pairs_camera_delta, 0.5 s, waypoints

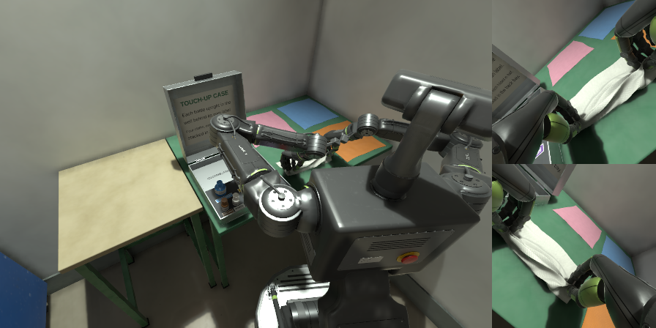R 355 -46 1019, 0 73 68, -62 -54 57, 0, tips 16 42 123, 22 57 126, 3 57 125, -12 52 122, -28 54 109. L 196 16 953, 0 73 69, 38 63 -67, 0, tips 16 -43 123, 21 -57 125, 4 -56 125, -13 -52 121, -28 -54 110. Base. Camera 1497, -1 -73 -68

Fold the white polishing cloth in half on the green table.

R: position x=+3 y=+13 z=+4 rotation rx=-0.8 ry=+0.3 rz=-0.4 grip=-1 thumb thumb_x=+0 thumb_y=+8 thumb_z=-3 index index_x=-1 index_y=-6 index_z=-2 middle middle_x=+0 middle_y=-2 middle_z=-1 ring ring_x=+0 ring_y=+1 ring_z=+0 little little_x=+0 little_y=+0 little_z=+0 | L: position x=+3 y=+14 z=+4 rotation rx=-0.6 ry=+0.1 rz=+0.0 grip=+1 thumb thumb_x=+0 thumb_y=-6 thumb_z=-2 index index_x=+0 index_y=+6 index_z=-2 middle middle_x=+0 middle_y=+0 middle_z=-1 ring ring_x=+0 ring_y=+0 ring_z=+0 little little_x=+0 little_y=-1 little_z=+0 | base forward=+0 left=+0 turn_left=+0.0
